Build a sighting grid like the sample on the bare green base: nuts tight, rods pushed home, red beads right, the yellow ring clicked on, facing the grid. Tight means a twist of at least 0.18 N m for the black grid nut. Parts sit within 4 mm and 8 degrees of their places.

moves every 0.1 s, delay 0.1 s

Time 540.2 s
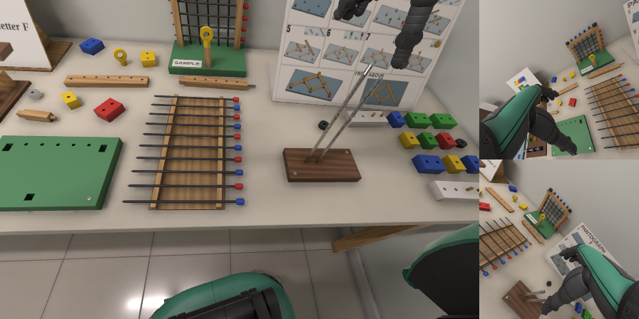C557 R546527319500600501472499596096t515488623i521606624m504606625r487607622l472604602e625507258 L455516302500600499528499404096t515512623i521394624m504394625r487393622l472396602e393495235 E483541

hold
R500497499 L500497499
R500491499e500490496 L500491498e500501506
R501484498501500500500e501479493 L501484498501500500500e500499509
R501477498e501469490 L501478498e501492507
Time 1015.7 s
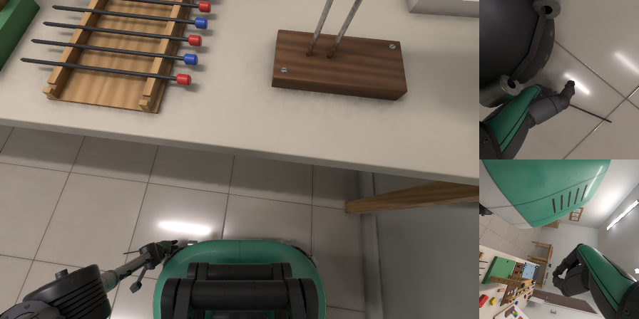C572 R499452288425550542445487418000t514538623i519549625m506544568r490541560l479540555e562509290 L412728229429567523439426527025t576427585i521397625m504376622r482355598l460378586e436595221 E500543

L500500501
L501500502
L502500503
L501500502
L501500502
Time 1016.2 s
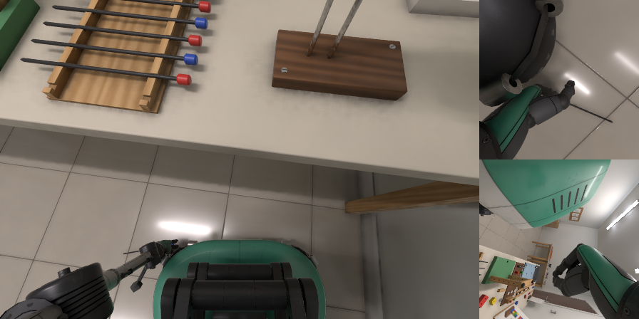C572 R499452288425550542445487418000t514538623i519549625m506544568r490541560l479540555e562509290 L412729230429567523439426526025t576427585i521397625m504376622r482355598l460378586e437595222 E500543

L501499501
hold
L500500500
L501500500
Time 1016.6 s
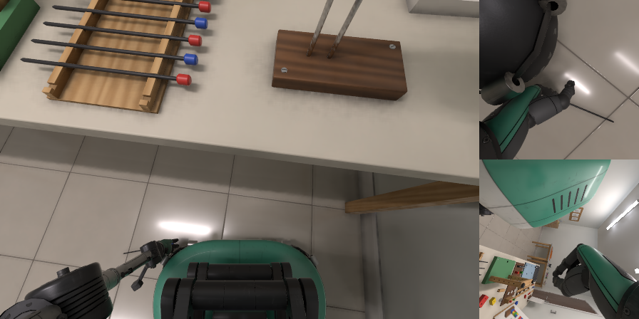C572 R499452288425550542445487418000t514538623i519549625m506544568r490541560l479540555e562509290 L413728230429567523439426527025t576427585i521397625m504376622r482355598l460378586e436595222 E500543

hold
hold
hold
hold
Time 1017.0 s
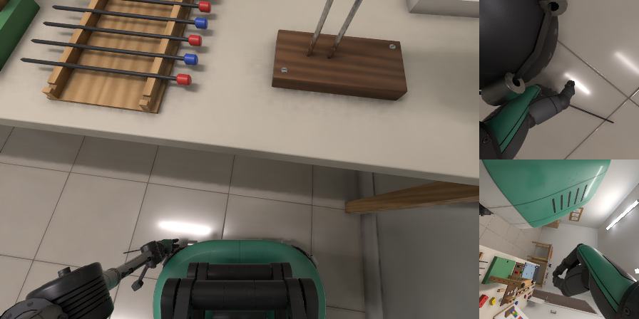C572 R499452288425550542445487418000t514538623i519549625m506544568r490541560l479540555e562509290 L413729230429567523439426527025t576427585i521397625m504376622r482355598l460378586e437595222 E500543

hold
hold
hold
hold
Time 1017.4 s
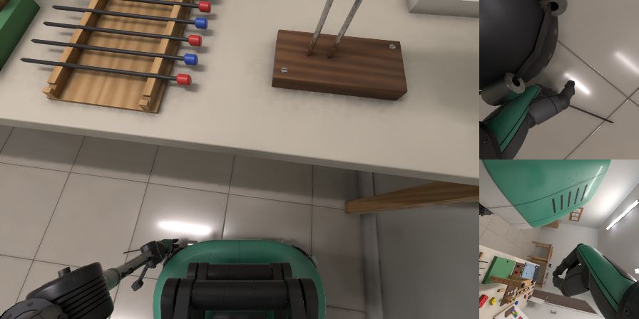C572 R499452288425550542445487418000t514538623i519549625m506544568r490541560l479540555e562509290 L413728230429567523439426527025t576427585i521397625m504376622r482355598l460378586e437595222 E500543

hold
hold
hold
hold
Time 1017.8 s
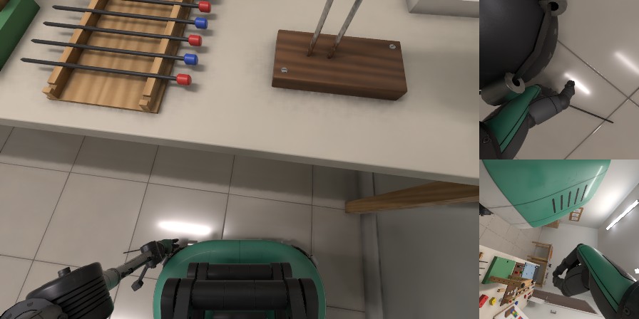C572 R499452288425550542445487418000t514538623i519549625m506544568r490541560l479540555e562509290 L413728230429567523439426527025t576427585i521397625m504376622r482355598l460378586e437595222 E500543

Ri500502500 L499500500500499500500
L498500501500498500500
L498499502
L499499502
hold
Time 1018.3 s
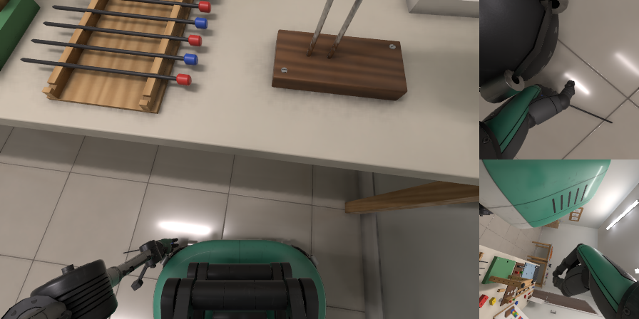C572 R499452288425550542445487418000t514538623i519549625m506544568r490541560l479540555e562509290 L412728231429567522438426525025t576427585i521397625m504376622r482355598l460378586e437595223 E500543

L500500502
hold
hold
hold
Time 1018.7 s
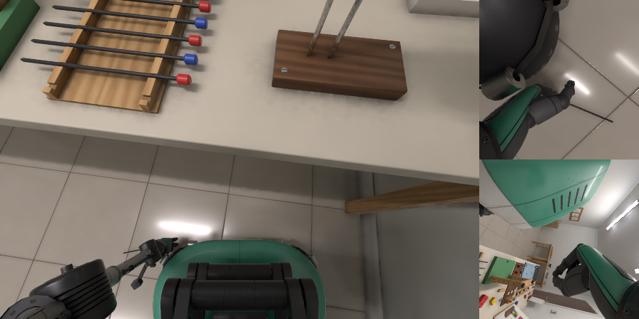C572 R499452288425550542445487418000t514538623i519549625m506544568r490541560l479540555e562509290 L412728231429567522438426526025t576427585i521397625m504376622r482355598l460378586e438595223 E500543

hold
hold
L500500501
hold
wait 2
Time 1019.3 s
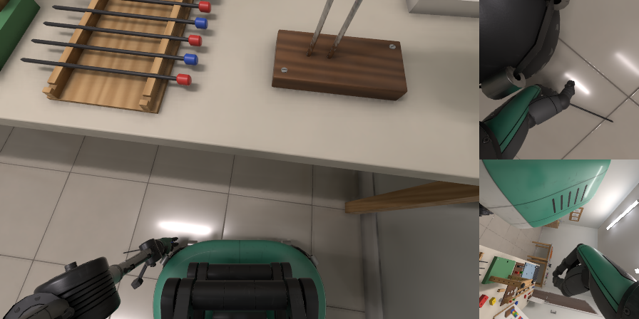C572 R499452288425550542445487418000t514538623i519549625m506544568r490541560l479540555e562509290 L412728231429567522438426525025t576427585i521397625m504376622r482355598l460378586e439595224 E500543

hold
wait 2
Lr502511510
hold
hold
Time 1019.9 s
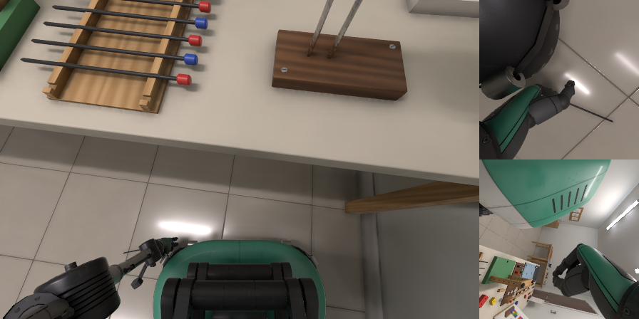C572 R499452288425550542445487418000t514538623i519549625m506544568r490541560l479540555e562509290 L412729231429567522438426525025t576427585i521397625m504376622r483357599l460378586e439595224 E500543

hold
Lr500501501
hold
hold
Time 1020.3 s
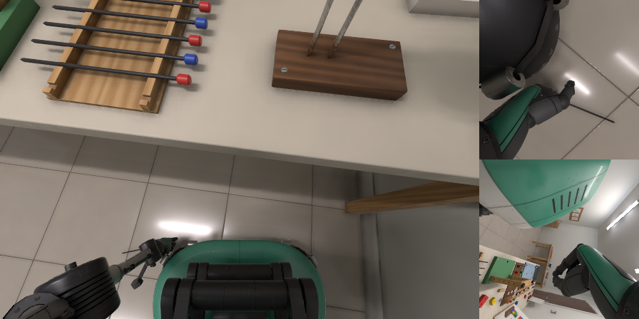C572 R499452288425550542445487418000t514538623i519549625m506544568r490541560l479540555e562509290 L412728231429567522438426525025t576427585i521397625m504376622r484366607l460378586e439595224 E500543

hold
hold
hold
Lr499492493
